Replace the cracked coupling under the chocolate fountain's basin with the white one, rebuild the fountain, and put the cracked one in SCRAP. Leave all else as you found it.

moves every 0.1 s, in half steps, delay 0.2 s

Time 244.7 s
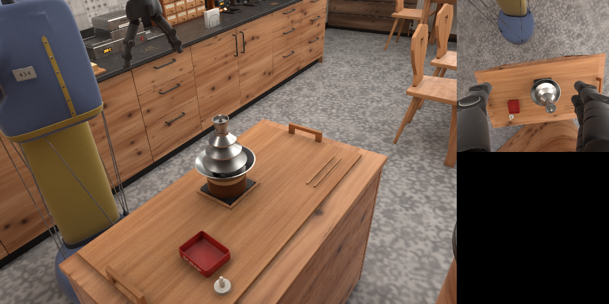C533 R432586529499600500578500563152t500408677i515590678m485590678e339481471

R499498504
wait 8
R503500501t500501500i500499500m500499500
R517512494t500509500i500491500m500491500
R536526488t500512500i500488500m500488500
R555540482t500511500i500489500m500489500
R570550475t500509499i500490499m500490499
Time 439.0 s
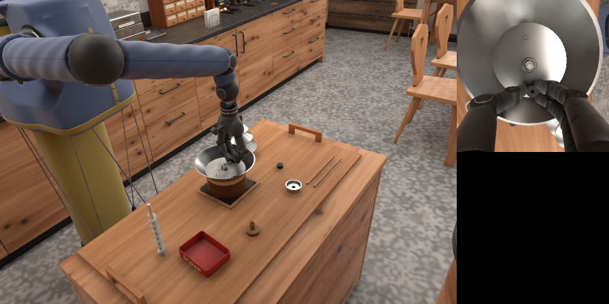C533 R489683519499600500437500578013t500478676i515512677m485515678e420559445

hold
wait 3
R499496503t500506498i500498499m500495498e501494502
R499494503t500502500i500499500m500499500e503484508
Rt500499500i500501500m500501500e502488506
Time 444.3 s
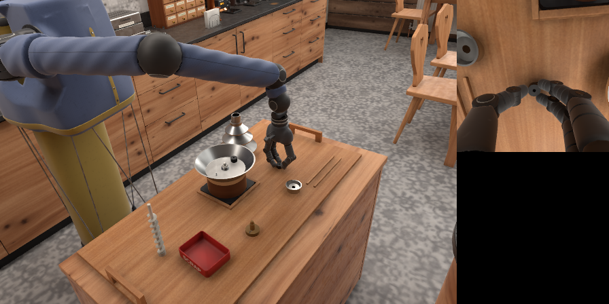C533 R533706535500600500432500573015t500480676i515518678m485517678e446573487

Ri500495498
R499496503
R499486503m500495499
R499474503
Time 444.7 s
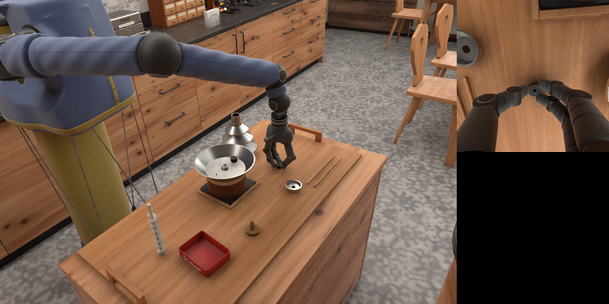C533 R533706535500600500432500573014t500481676i515518678m485517678e446573487

R496460501
R494450500
R493438498
R488428496500498500500
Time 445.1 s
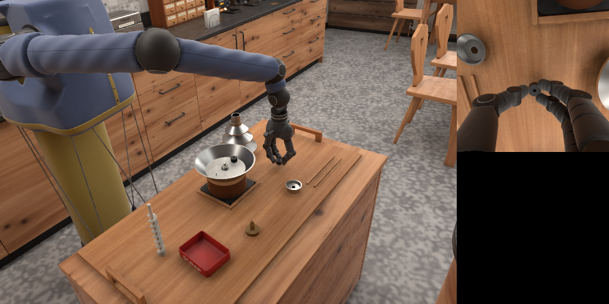C533 R533700535500600500432500573014t500481676i515518678m485517678e446570486

R473420490
R461414479500498500500
R446420472501496502500t500507498i500495498m500494498
R435428463t500508497i500494498
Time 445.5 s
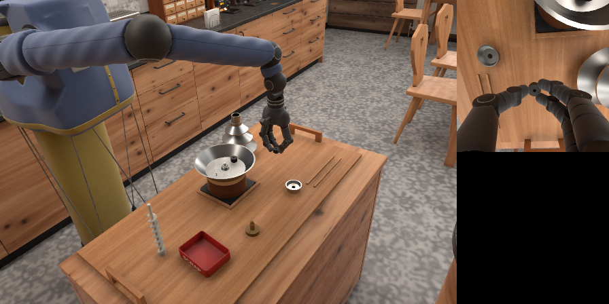C533 R529684533501600500431501572014t500481676i515518678m485517678e442559481

R427440457501498502500m500493498e451452430
R419452453501496502500e449460429
R415466453e446470427
R412476451501498502500
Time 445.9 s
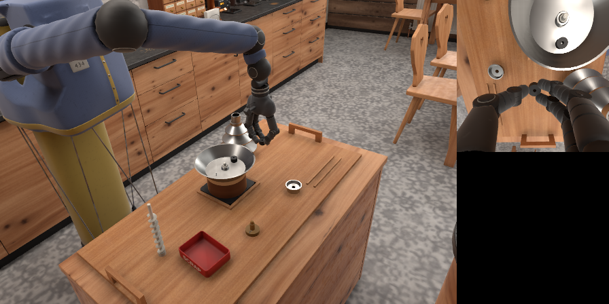C533 R515669524501600500429501571013t500481676i515518678m485516678e432547466

R410486450
R409492448499496503500
R411500447
R414508451e441500437
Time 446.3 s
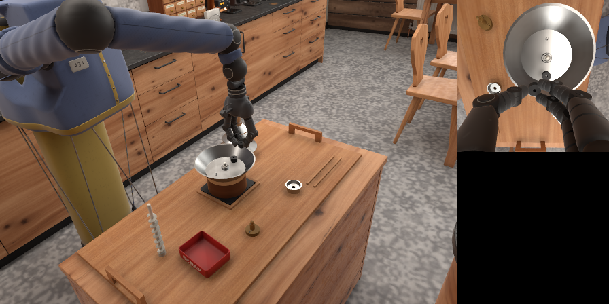C533 R495665513502600500428501569013t500481676i515518678m485516678e418541448

R422516456501498504500e446504446
R435522463
R456530477
R477536489
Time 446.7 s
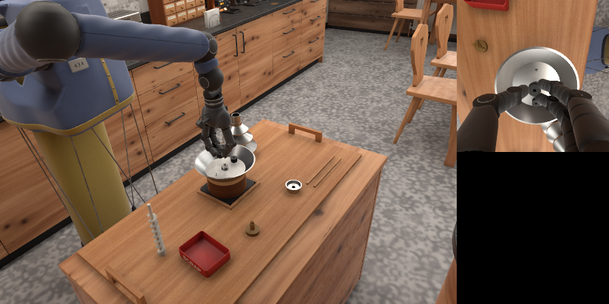C533 R477667502501600500426500568013t500481676i515518678m485516678e405540434

R491538499
R497532503
R499524503
R499516503
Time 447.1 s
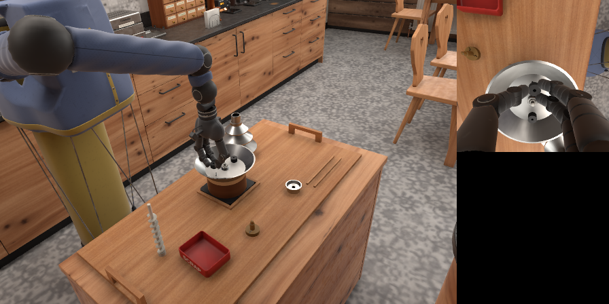C533 R473675499500600500426500568013t500481676i515518678m485516678e402545430

R499506503
hold
hold
hold
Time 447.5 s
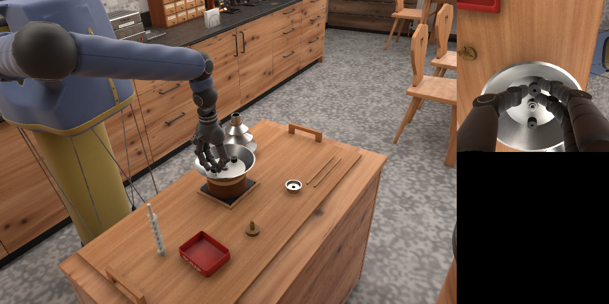C533 R472679499500600500426500568013t500481676i515518678m485516678e402548430

hold
R501496504
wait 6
R501498502
R505500503
R505502503
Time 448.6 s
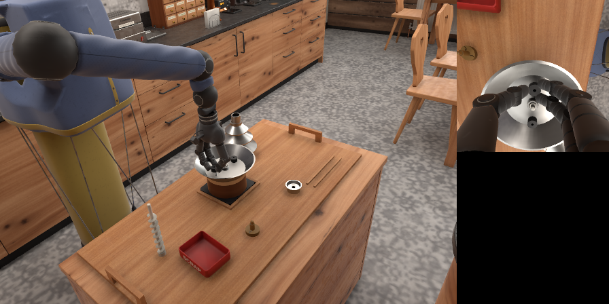C533 R473678499500600500426500568013t500481676i515518678m485516678e403548430

R503504503
R501506502
R499508503
R499508503e503502501
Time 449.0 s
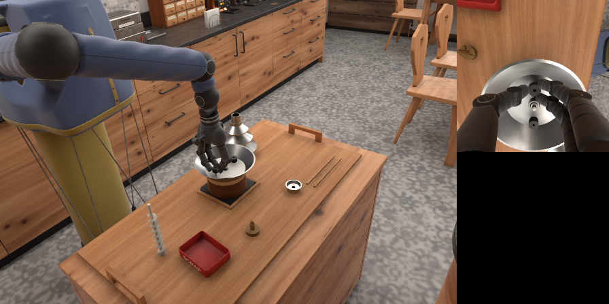C533 R474680499500600500426500568013t500481676i515518678m485516678e403549430

R499508503e502506499
R499508503e501510497
R499510503
R499506503
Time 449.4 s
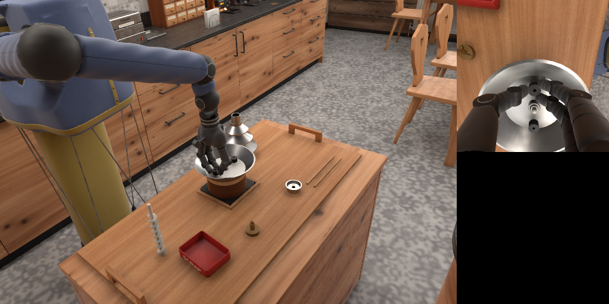C533 R474682499500600500426500568013t500481676i515518678m485516678e404549430

R499496503
hold
hold
R499498503
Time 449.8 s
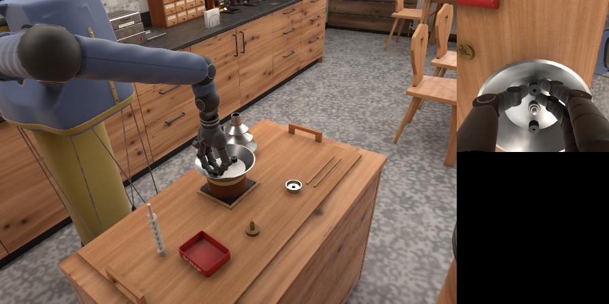C533 R474682499500600500426500568013t500481676i515518678m485516678e404550430

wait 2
R497498503499540498500
R496498501499580498500
R496500501500594500500e496528489
R496498501500596500500
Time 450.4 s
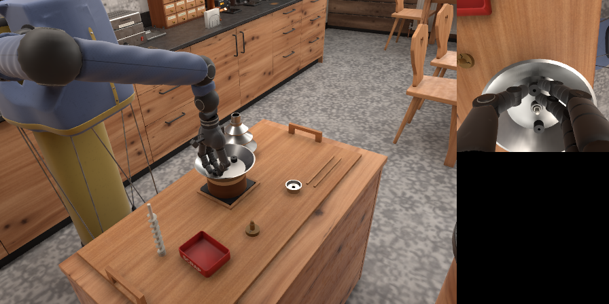C533 R474682499501600500442500581013t500481676i515518677m485516678e404551430

R496498501500596500500e497526492
R494500502500596500500
R495498504502596499500
R495498504502596499500e495528491
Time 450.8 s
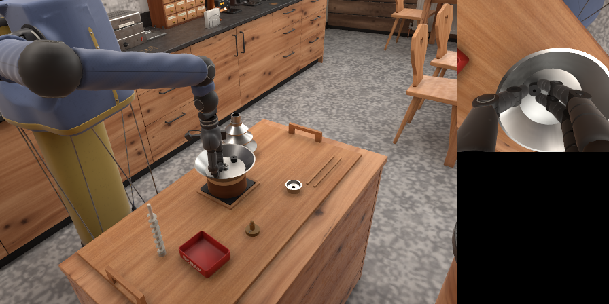C533 R473682499500600500511500599013t500481676i515518678m485516678e403556428

R495500504500596500500
R496500506500596500500m500493497
R496500506502596499500e499528496
R496498506502596499500
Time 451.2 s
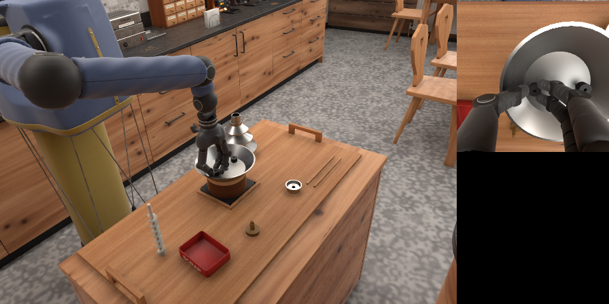C533 R473682499501600499575500566013t500481676i515518678m485516678e402562426

R496498508500594500500e498522494
R498500507500594500500
R500498506500580500500t500504499i500496499m500495498e502516499
R502498506502544499500t500501500i500499500m500499500e501494502
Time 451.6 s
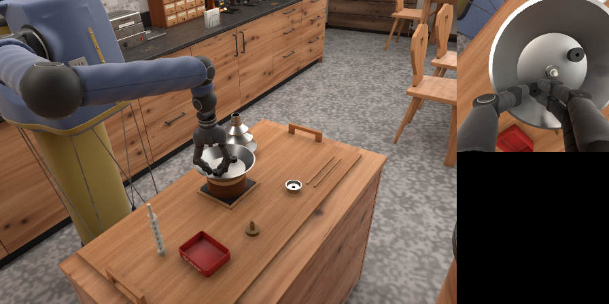C533 R472682499501600499600499499013t500482676i515518678m485517678e401567425

R504498505500500500500t500499500i500501500m500501500e504470507
R503496503500460500500t500498500i500503500m500503500e506462511
R503494503500432500500t500497500i500504500m500504500
R501494502498420501500i500502500
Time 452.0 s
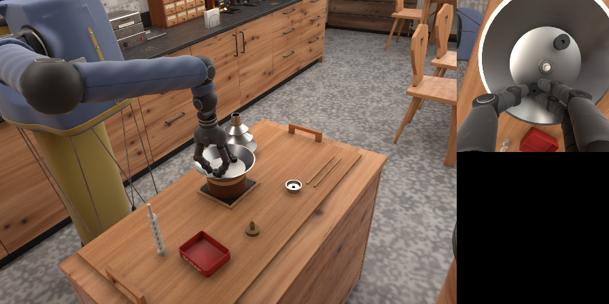C533 R473682500500600500598499479016t500480677i515519678m485517678e402565425

R499494503498412501500t500499499i500501500m500502500e501482504
R499494503500406500500
R501492502500404500500e500472506
R499496503498404501500e503474508
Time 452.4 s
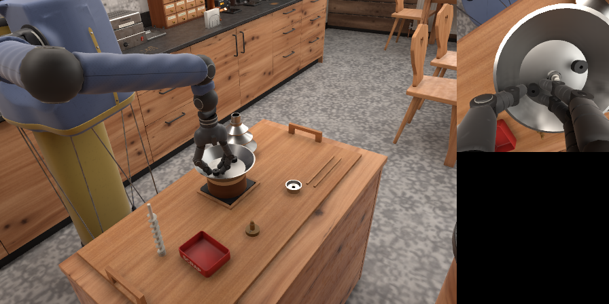C533 R473682500500600500591500541022t500477676i515522678m485521678e403559427

R501496502498404501500
R501498502498404501500e503478508
R499498503498404501500
R499496504498404501500e503476509
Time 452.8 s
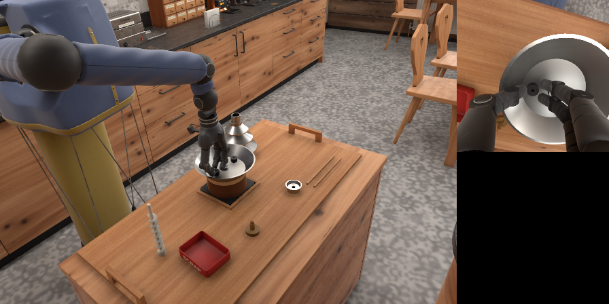C533 R473681500500600500540500592022t500477676i515522678m485521678e403554429

R499496504500406500500
R499500503500410500500e500498500
R501500502498414501500t500498501m500499500
R501502502498412501500i500496500m500495500
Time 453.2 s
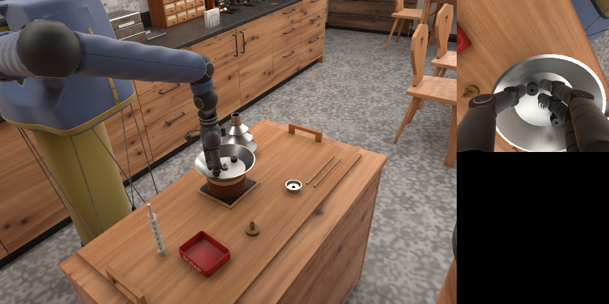C533 R473681500500600500469500595022t500477676i515522678m485521678e404548431

R499502503500408500500e503482509
R499502503500422500500i500496500m500495500
R499500503500458500500i500496500m500495500
R499500503i500496500m500495500
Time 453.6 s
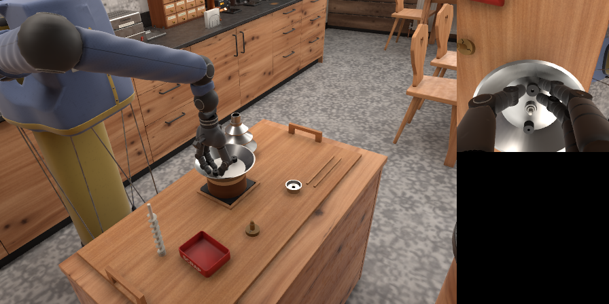C533 R473682500500600500417500555020t500475677i515519678m485517678e405545432

Ri500496500m500495500
R499498503499516498500i500495500m500499500
R499498503499552498500t500501500i500501500m500498499
R501500502500584500500t500504499i500498499m500496498e499526492
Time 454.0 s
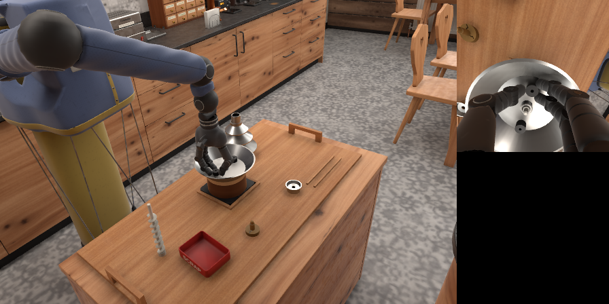C533 R473683500500600500412500547017t500475677i515515678m485514679e405544433

R501500502500596500500t500508497i500497498m500493497
R499498503500596500500t500510497i500494498m500491497
R499498503502596499500t500508497e496530489
R499498503502596499500
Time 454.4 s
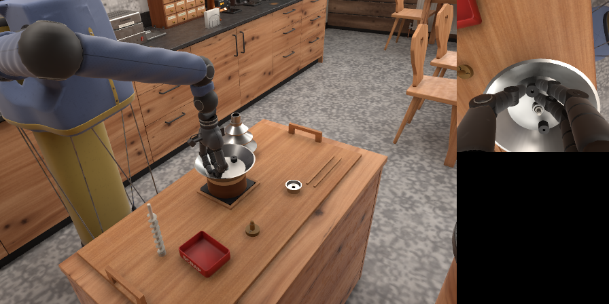C533 R473683500500600500456501590015t500477676i515514677m485514678e404548431

R499496503500596500500
R499498503500596500500e500528494
R499498503500596500500
R499498503500596500500
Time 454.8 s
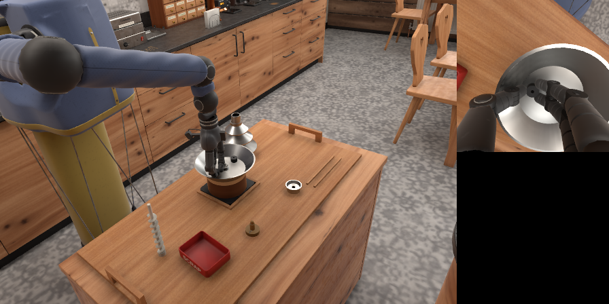C533 R473683500500600500527500596014t500477676i515513677m485514679e403555428

R497498503502596499500e495528491
R497498503502596499500
R497498503500596500500
R497498503500596500500e498524494
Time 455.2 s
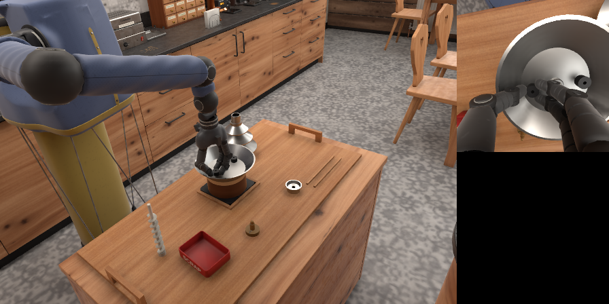C533 R473683500501600500585499553014t500478676i515513678m485514679e403560427

R497498503500596500500
R497498503500582500500
R497498503500546500500
hold
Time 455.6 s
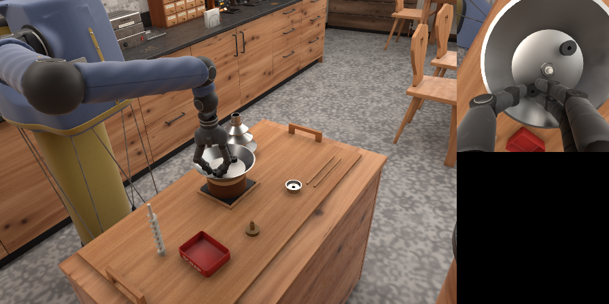C533 R473683500501600499599499484014t500478676i515513678m485514679e402565425

hold
R497496503e501484502
R497494503500494500500t500503499i500498499m500496498e503464508
R497494505500466500500t500499500i500501500m500501500e503456509
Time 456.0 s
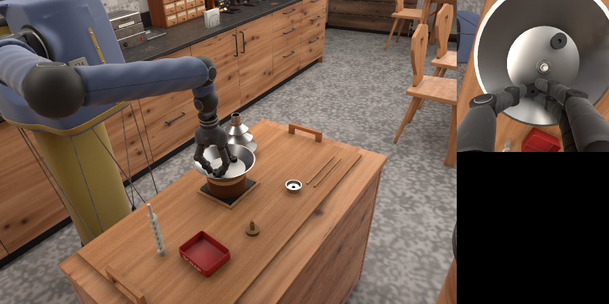C533 R473683500501600500596499471013t500478676i515513678m485514679e402567425

R497492505501438502500t500498500i500502500m500502500
R499492503499424503500t500497500i500502500m500503500
R501492502498412501500t500496500i500502500m500503500e503474508
R499492504500404500500t500499500i500501499e500470506
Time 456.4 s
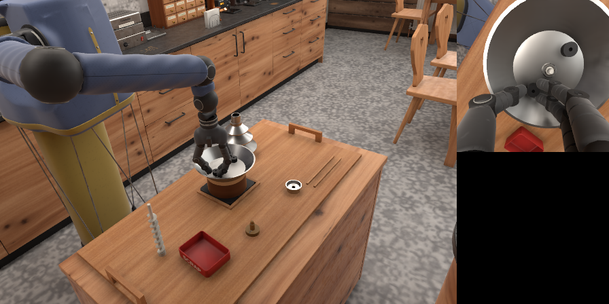C533 R473682500500600500600500501018t500476676i515516678m485516679e403559427

R499494504500404500500t500502500e500474506
R501496502498404501500t500504500i500503500m500502500
R499496503498406501500t500502500i500505500m500505499
R499496503498412501500m500504499e503478508
